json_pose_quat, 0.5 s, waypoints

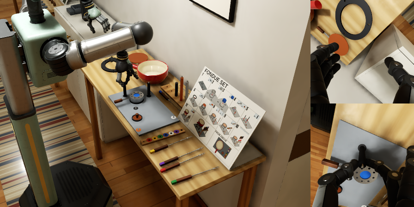R 423 -65 100, 0 0 -100, 89 45 0, 11, tips 0 -15 144, 23 87 141, 0 13 146, -23 84 143. L 492 422 203, 24 -24 -94, -53 78 -33, 88, tips 0 54 145, 23 -52 147, 0 -52 147, -23 -52 147. Base. Camera -223 -1559 1135, 40 71 -59, 87 -49 -1
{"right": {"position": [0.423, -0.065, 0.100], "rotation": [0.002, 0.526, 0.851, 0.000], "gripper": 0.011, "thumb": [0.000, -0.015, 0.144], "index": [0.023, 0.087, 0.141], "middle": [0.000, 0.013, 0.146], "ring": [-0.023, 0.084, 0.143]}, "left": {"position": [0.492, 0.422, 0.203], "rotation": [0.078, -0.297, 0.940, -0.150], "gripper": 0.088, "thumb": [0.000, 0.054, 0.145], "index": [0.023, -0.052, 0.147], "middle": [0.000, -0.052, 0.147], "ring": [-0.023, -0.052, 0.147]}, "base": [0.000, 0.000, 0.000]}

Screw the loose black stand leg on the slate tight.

{"right": {"position": [0.422, -0.064, 0.102], "rotation": [0.001, 0.345, 0.939, 0.004], "gripper": 0.015, "thumb": [0.000, -0.018, 0.145], "middle": [0.000, 0.016, 0.147], "ring": [-0.023, 0.087, 0.142]}, "left": {"gripper": 0.089}}
